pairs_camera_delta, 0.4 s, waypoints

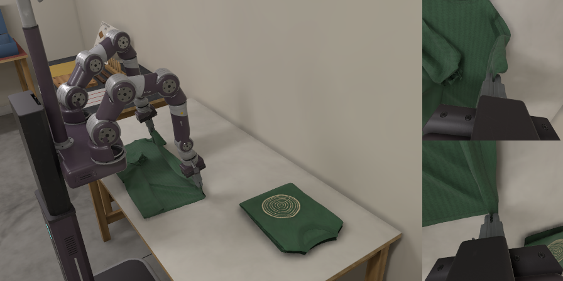R -53 183 1805, 25 79 56, 83 -47 29, 3. L -304 -59 2145, 21 77 60, 83 -47 31, 4. Base. Camera 1137, -6 -86 -50

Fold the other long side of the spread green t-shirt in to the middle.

R: position x=-24 y=+16 z=-7 rotation rx=+1.9 ry=+2.1 rz=-2.7 grip=-2 | L: position x=-45 y=+28 z=-14 rotation rx=+1.9 ry=-1.8 rz=-4.7 grip=-2 | base forward=+0 left=+0 turn_left=+0.0
